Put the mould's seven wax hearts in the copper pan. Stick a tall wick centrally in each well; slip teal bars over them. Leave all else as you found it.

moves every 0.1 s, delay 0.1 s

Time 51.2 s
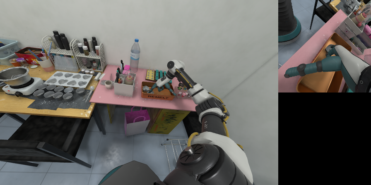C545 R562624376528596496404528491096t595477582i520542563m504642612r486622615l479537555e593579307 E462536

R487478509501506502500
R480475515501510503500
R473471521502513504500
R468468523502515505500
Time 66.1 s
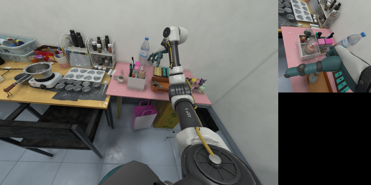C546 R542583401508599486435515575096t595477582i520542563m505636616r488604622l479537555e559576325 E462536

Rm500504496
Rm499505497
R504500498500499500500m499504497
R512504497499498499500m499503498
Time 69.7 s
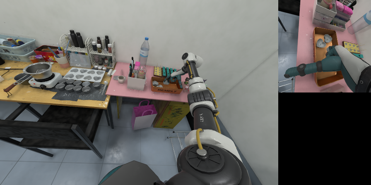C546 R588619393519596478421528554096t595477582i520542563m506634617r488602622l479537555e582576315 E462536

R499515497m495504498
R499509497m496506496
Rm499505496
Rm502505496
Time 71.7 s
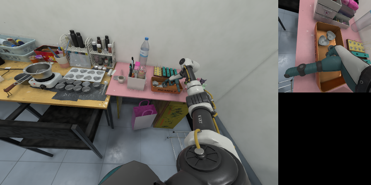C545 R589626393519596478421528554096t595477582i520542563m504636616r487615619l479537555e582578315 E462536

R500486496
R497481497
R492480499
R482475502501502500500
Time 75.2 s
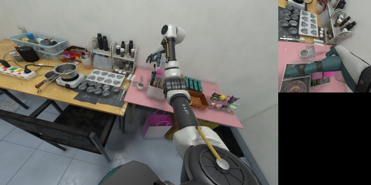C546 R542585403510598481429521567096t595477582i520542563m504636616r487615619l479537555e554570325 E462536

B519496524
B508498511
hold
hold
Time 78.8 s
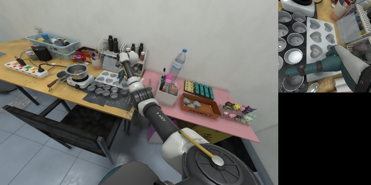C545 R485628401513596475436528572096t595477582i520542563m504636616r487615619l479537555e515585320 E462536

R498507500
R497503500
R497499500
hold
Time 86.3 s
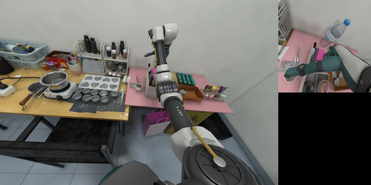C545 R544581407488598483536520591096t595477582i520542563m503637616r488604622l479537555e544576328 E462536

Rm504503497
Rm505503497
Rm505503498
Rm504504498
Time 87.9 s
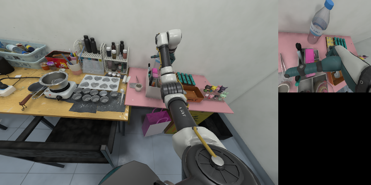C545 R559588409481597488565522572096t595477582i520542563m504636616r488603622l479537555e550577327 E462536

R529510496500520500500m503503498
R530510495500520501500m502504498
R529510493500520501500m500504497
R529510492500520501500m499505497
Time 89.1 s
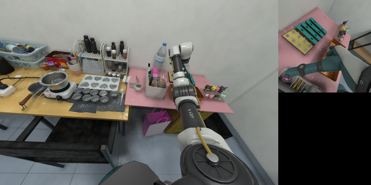C546 R593602403475597507597525499096t595477582i520542563m504636616r488604622l479537555e565576324 E462536

R523508485500520500500
R522507485500520501500m502505497
R521507485500520501500m500505497
R520506484500519501500m499505497
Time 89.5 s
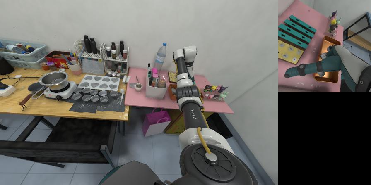C546 R603606398477596514593526472096t595477582i520542563m505636616r488604622l479537555e569575323 E462536

R517506485500518501500m498506496
R514505486500514501500m499505496
R508503489500510500500m501504497
R503500493500505500500m504503497
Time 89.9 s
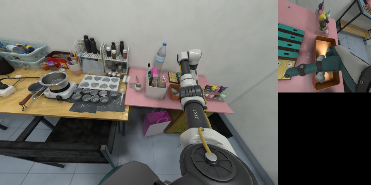C545 R610609394479596519582528451096t595477582i520542563m502637616r488604622l479537555e571574322 E462536

R500498496m505503498
Rm505503498
hold
Rm503504497
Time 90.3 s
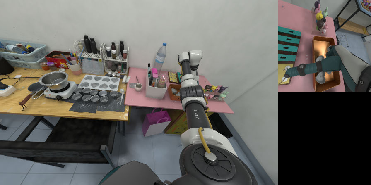C545 R611609393480596520580528447096t595477582i520542563m505636616r488603622l479537555e572574321 E462536

Rm502505497
Rm501505496
R499498496m499505496
Rm499506496
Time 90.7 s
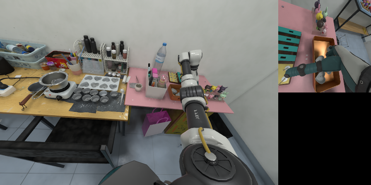C545 R611609393480596520580528447096t595477582i520542563m505636616r488603622l479537555e572574322 E462536

Rm499504497
Rm500503498
Rm501503498
hold
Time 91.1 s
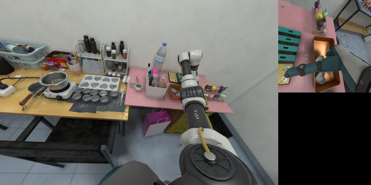C545 R611609393480596520580528447096t595477582i520542563m502636616r488603622l479537555e572574321 E462536

R499504496
R499512496501501500500
R499521496
R499526496
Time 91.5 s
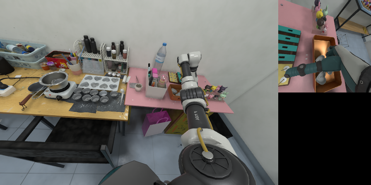C545 R611613393481596521580528447096t595477582i520542563m502636616r488603622l479537555e574576320 E462536

R498527496
R499524497m502504498
R499518497r499496501
R499512497
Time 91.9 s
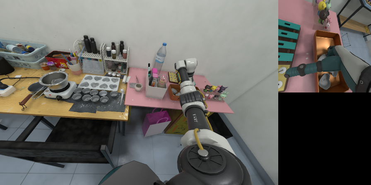C546 R611625393480596521580528447096t595477582i520542563m503636616r488603622l479537555e574581318 E462536

R499506497
hold
R499500497m501503497
hold
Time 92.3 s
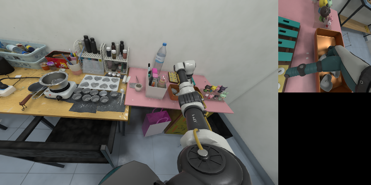C545 R611627393481596521580528447096t595477582i520542563m503636616r488604622l479537555e574582318 E462536

hold
Rm502504498r499504499
Rm503503498r499507498
Rm505503499
Rm504501499r499506498
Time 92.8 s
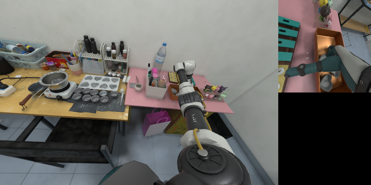C545 R611627393481596521580528447096t595477582i520542563m504638615r487609620l479537555e574582318 E462536

Rm502499501r499506498
Rm499498501r499505498
Rm498498501r500502500
Rm497499500
Rm498500500
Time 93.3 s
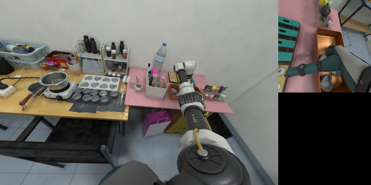C545 R611627393481596521580528447096t595477582i520542563m506636616r486616618l479537555e574582318 E462536

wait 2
R498497497
R497496498
R497491498
R498485498
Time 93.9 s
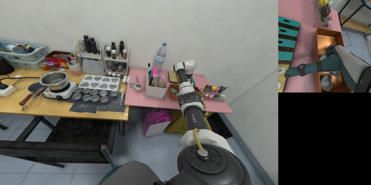C545 R610627393481596521580528447096t595477582i520542563m504637616r486615619l479537555e573582318 E462536

R497478498500498500500
R494475500500496500500
R487472505500491500500
R479470510500486500500
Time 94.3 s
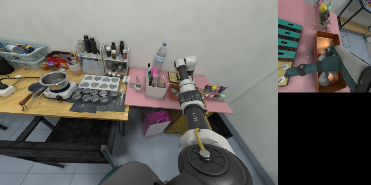C545 R609619394480596520582528450096t595477582i520542563m504637616r486615619l479537555e573580319 E462536

R473470513500482499500
R471470514500481499500
R469472514501480499500
R468474513501480499500
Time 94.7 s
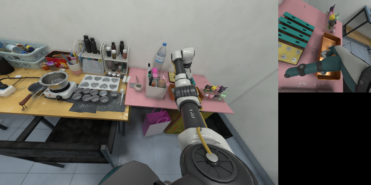C546 R598607400476596514592527471096t595477582i520542563m504637616r486615619l479537555e566576323 E462536

R468477511501480499500
R468478511500480499500
R468480510500479499500
R467481509500479499500
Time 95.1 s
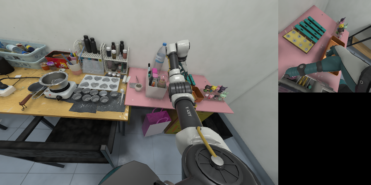C546 R585599405475596507597525498096t595477582i520542563m504637616r486615619l479537555e558574326 E462536

R467483507501480499500
R466483506501480499500
R465484504501480499500
R464485503501480499500
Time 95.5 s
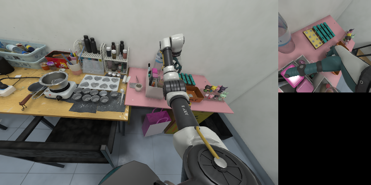C546 R572592409475597500594524526096t595477582i520542563m504637616r486615619l479537555e551573328 E462536

R464487502501480499500
R463488501500480499500
R463489499500480499500
R463490497501480499500
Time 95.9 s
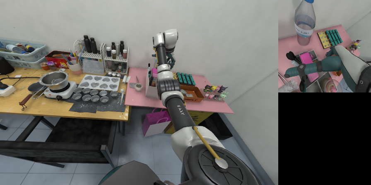C546 R557588410478597494583522551096t595477582i520542563m504637616r486615619l479537555e545574328 E462536

R462492496501480499500
R461493496500480499500
R460494495500479499500
R461495493501480499500
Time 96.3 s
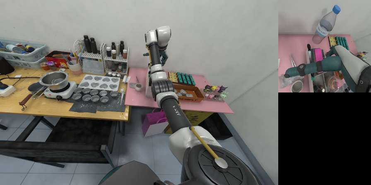C545 R542585409482598489565520573096t595477582i520542563m504637616r486615619l479537555e538576328 E462536

R461496492501480499500
R460497491500480499500
R460498491500480499500
R459500490500480500500
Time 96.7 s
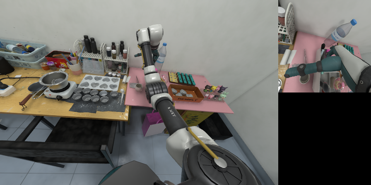C545 R526585406488598485543519589096t595477582i520542563m504637616r486615619l479537555e531578327 E462536

R459501489500479500500
R459502488500480500500
R459503487500480499500
R458504486500480499500
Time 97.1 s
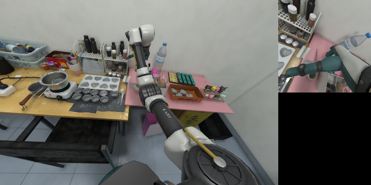C545 R510586402493598482516519597096t595477582i520542563m504637616r486615619l479537555e524581325 E462536

R459506485499480500500
R459507485499480500500
R459508484499480500500
R458509484499480500500
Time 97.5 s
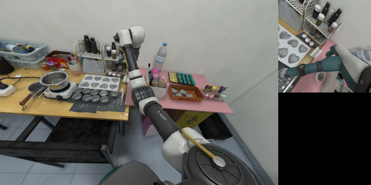C545 R492590396500598480485520597096t595477582i520542563m504637616r486615619l479537555e514584320 E462536

R458512482499480500500
R459513482499480500500
R458515481498480500500
R458516481498480500500
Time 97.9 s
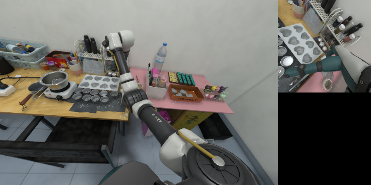C545 R477595390506598479461521590096t595477582i520542563m504637616r486615619l479537555e508585317 E462536

R459518481498480500500
R459520480498479500500
R458522479498480500500
R458525479498480500500
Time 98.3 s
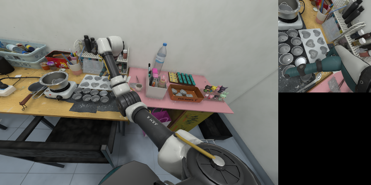C545 R460603383512597478438524574096t595477582i520542563m504637616r486615619l479537555e500586313 E462536

R462527480498482500500
R467528482498484500500
R475526486499488500500
R485522491500492500500
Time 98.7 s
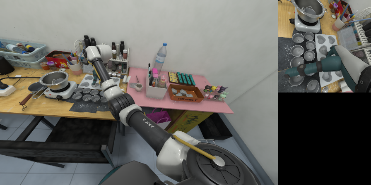C545 R446615376518596479422527556096t595477582i520542563m504637616r486615619l479537555e493586308 E462536

R494512495
hold
R500498499
hold
hold
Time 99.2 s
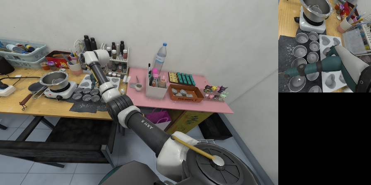C545 R443620375519596480419527552096t595477582i520542563m504637616r486615619l479537555e492587306 E462536

hold
hold
R501497500
hold
R501498500
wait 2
